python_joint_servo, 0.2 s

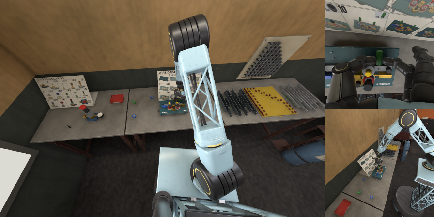R joints -26 45 -20 112 28 21 67, 694 95 935, 13 -5 -99, 17 -98 7, 15, tips 0 -21 158, 30 95 176, 0 18 160, -30 99 175. Torso joints 629. Base. Camera 12 209 1768, 56 4 -83, 7 -100 0
arm.servo_j([-0.460, 0.780, -0.353, 1.949, 0.489, 0.368, 1.161])
arm.gripper.move(0.015)
arm.move_thumb(0.000, -0.021, 0.158)
arm.move_index(0.030, 0.095, 0.176)
arm.move_middle(0.000, 0.018, 0.160)
arm.move_ring(-0.030, 0.099, 0.175)
torso.move(0.629)
base.move(0.000, 0.000, 0.000)

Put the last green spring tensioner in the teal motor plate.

arm.servo_j([-0.478, 0.739, -0.350, 1.965, 0.455, 0.383, 1.127])
arm.gripper.move(0.018)
arm.move_thumb(0.000, -0.022, 0.158)
arm.move_index(0.030, 0.111, 0.167)
arm.move_middle(0.000, 0.020, 0.160)
arm.move_ring(-0.030, 0.112, 0.166)
